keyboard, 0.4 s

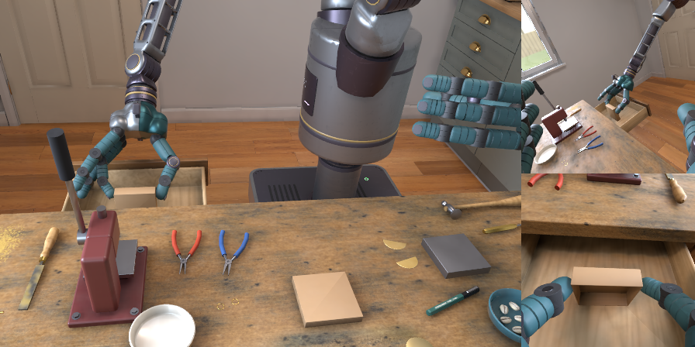R -279 710 900, 6 60 -80, -99 -9 -14, 96, tips 0 -65 232, 37 133 228, 0 59 234, -37 133 228. L 336 347 729, -92 7 39, 39 34 86, 202, tips 0 120 232, 37 -117 234, 0 -117 234, -37 -117 234. Camera 1425, 3 58 81, 100 -6 0

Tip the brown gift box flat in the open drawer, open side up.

R> d3 r9 s6 i6 j1 x14
